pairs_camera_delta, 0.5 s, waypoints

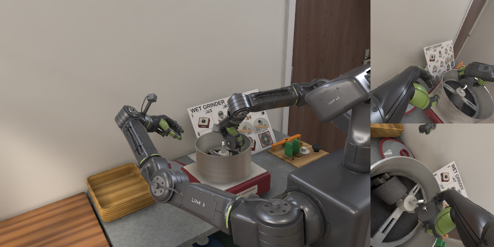R 190 65 1166, 41 74 53, -53 -28 80, 51, tips 15 12 124, 23 78 125, 6 79 125, -10 43 56, -22 41 51. L -24 40 1123, 79 57 21, -4 40 -92, 26, tips 15 -26 124, 24 -67 125, 6 -68 125, -10 -40 66, -21 -39 59. Base. Camera 748, -8 -91 -40

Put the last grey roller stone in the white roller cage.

R: position x=+2 y=+20 z=+8 rotation rx=-0.2 ry=-0.1 rz=+0.0 grip=-15 thumb thumb_x=+4 thumb_y=+45 thumb_z=-14 index index_x=-2 index_y=-24 index_z=-6 middle middle_x=+0 middle_y=-23 middle_z=-7 ring ring_x=+0 ring_y=+0 ring_z=+0 little little_x=+1 little_y=-1 little_z=+1 | L: position x=+0 y=+0 z=+0 rotation rx=+0.0 ry=+0.0 rz=+0.1 index index_x=+0 index_y=+0 index_z=+0 middle middle_x=+0 middle_y=+0 middle_z=+0 ring ring_x=+0 ring_y=+0 ring_z=+0 little little_x=+0 little_y=-1 little_z=-1 | base forward=+0 left=+0 turn_left=+0.0
